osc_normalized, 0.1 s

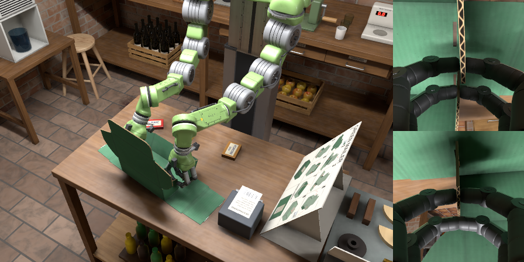R 701 -122 65, 57 -10 -81, 19 98 1, 0, tips 18 -7 129, 18 7 130, -18 5 130, -18 -5 130. L 670 113 38, 13 -2 -99, 12 99 0, 0, tips 18 10 130, 18 -5 130, -18 -7 131, -18 7 131. Base. Camera 1350 647 1071, -61 -41 -67, -55 83 -1

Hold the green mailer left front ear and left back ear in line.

[0.000, 0.000, 0.000, 0.000, 0.000, 0.000, 1.00, 0.000, 0.000, 0.000, 0.000, 0.000, 0.000, 0.000, 0.000, 0.000, 0.000, 0.000, 0.000, 0.012, -0.003, -0.022, -0.008, -0.081, 0.000, 1.00, 0.000, 0.000, 0.000, 0.000, 0.000, 0.000, 0.000, 0.000, 0.000, 0.000, 0.000, 0.000, 0.000, 0.000, 0.000]
